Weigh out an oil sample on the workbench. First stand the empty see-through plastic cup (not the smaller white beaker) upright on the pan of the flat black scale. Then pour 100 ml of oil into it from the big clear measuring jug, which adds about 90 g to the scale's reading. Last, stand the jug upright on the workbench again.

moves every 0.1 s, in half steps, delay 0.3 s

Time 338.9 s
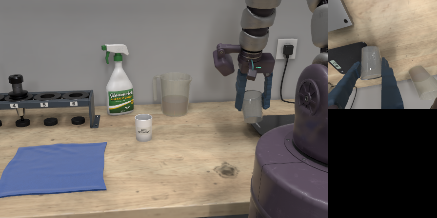C521 R567593517499594534400500497069e572469462

R555494524549508500500e457580494
R555500524548510498500
R552510521545508496500
R541516521538504496500
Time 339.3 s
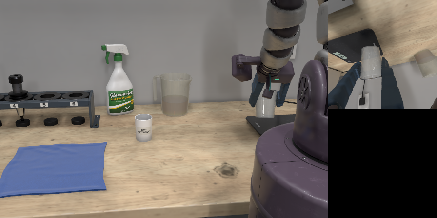C521 R582591524500573569400498503069e568479456

R529520509527502498500
R516516504518502498500
hold
hold
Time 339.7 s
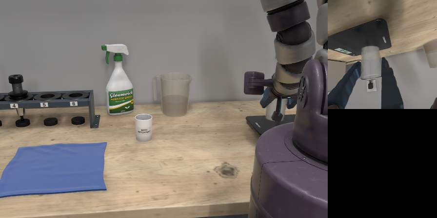C521 R592594528504552585400499505069e568499459

hold
hold
hold
hold
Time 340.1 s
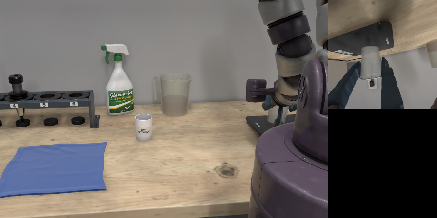C521 R592596528505549587400500506069e568503459

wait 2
R502504501
R507510505
R509514504
R508512501500500500533
R504506500
hold
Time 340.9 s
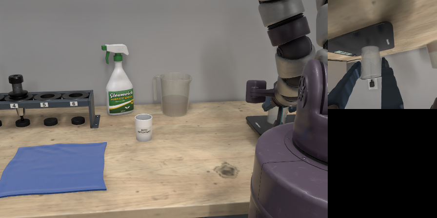C521 R593598530505549587400499506069e570505461

hold
hold
hold
hold
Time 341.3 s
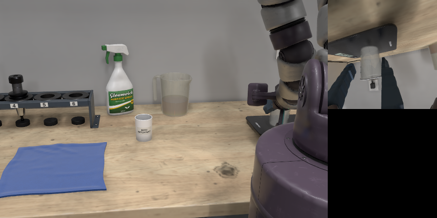C521 R594599530505549587400500506101e570506461

hold
R490490494
R482482486498500499500
R482460474492500499500
R484438464487500501500
